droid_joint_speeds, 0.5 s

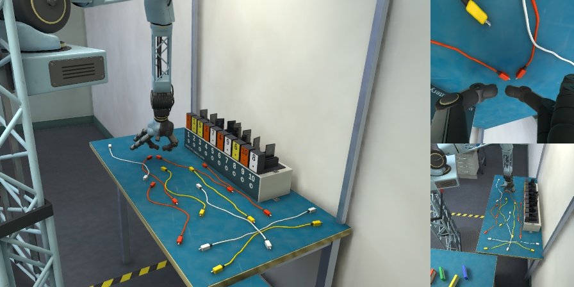R joints -11 76 7 95 -40 -8 -72, 699 251 853, 21 26 -94, -57 81 10, 13, tips 0 -21 158, 30 123 159, 0 15 160, -30 123 158. Torso joints 842. Camera -370 -868 1493, 74 56 -37, 61 -79 4

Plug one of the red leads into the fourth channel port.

[0.46, 0.11, 0.51, -0.09, -0.63, 0.45, -0.49, 0.92, 0.000, 0.002, 0.000, 0.000, 0.002, -0.003, 0.000, 0.002, 0.000, 0.000, 0.003, 0.000, 0.000]
